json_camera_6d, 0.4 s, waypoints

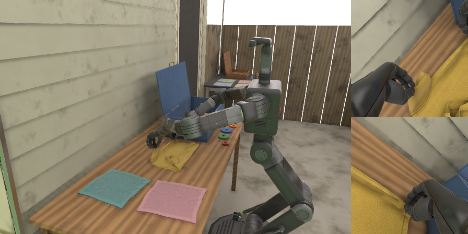R -11 153 1928, -13 92 37, -88 -28 38, 0, tips 16 43 123, 21 57 125, 4 56 124, -12 52 122, -28 54 109. L -125 183 1696, -12 91 40, 72 36 -59, 0, tips 15 -43 122, 22 -56 125, 4 -55 124, -12 -53 122, -28 -54 110. Base. Camera 1572, 1 -95 -31
{"right": {"position": [-0.011, 0.153, 1.928], "rotation": [-0.449, 0.279, -0.849, -0.884, -0.278, 0.376], "gripper": 0.000, "thumb": [0.016, 0.043, 0.123], "index": [0.021, 0.057, 0.125], "middle": [0.004, 0.056, 0.124], "ring": [-0.012, 0.052, 0.122], "little": [-0.028, 0.054, 0.109]}, "left": {"position": [-0.125, 0.183, 1.696], "rotation": [0.683, -0.220, 0.696, 0.720, 0.357, -0.594], "gripper": 0.000, "thumb": [0.015, -0.043, 0.122], "index": [0.022, -0.056, 0.125], "middle": [0.004, -0.055, 0.124], "ring": [-0.012, -0.053, 0.122], "little": [-0.028, -0.054, 0.110]}, "base": [0.000, 0.000, 0.000]}

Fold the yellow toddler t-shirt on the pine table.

{"right": {"position": [-0.002, 0.150, 1.923], "rotation": [-0.465, 0.276, -0.841, -0.866, -0.340, 0.367], "gripper": 0.000, "thumb": [0.016, 0.048, 0.121], "index": [0.020, 0.052, 0.123], "middle": [0.004, 0.055, 0.124], "ring": [-0.012, 0.052, 0.122], "little": [-0.028, 0.054, 0.109]}, "left": {"position": [-0.097, 0.168, 1.680], "rotation": [0.642, -0.238, 0.728, 0.748, 0.401, -0.529], "gripper": 0.000, "thumb": [0.016, -0.048, 0.120], "index": [0.021, -0.051, 0.123], "middle": [0.004, -0.056, 0.124], "ring": [-0.013, -0.053, 0.122], "little": [-0.027, -0.054, 0.110]}, "base": [0.000, 0.000, 0.000]}
